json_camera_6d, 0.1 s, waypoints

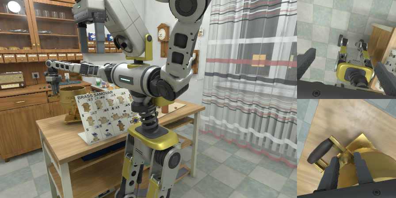R -681 -50 1296, 1 96 27, 17 -27 95, 28. L -162 -143 503, 1 96 27, -62 -20 76, 110. Base. Camera 524, -1 -96 -27
{"right": {"position": [-0.681, -0.050, 1.296], "rotation": [-0.985, -0.038, 0.168, 0.172, -0.266, 0.948], "gripper": 0.028}, "left": {"position": [-0.162, -0.143, 0.503], "rotation": [-0.782, 0.174, -0.598, -0.623, -0.204, 0.755], "gripper": 0.110}, "base": [0.000, 0.000, 0.000]}

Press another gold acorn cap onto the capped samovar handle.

{"right": {"position": [-0.681, -0.064, 1.282], "rotation": [-0.985, -0.036, 0.169, 0.172, -0.266, 0.948], "gripper": 0.028}, "left": {"position": [-0.161, -0.143, 0.502], "rotation": [-0.782, 0.174, -0.598, -0.623, -0.204, 0.755], "gripper": 0.110}, "base": [0.000, 0.000, 0.000]}
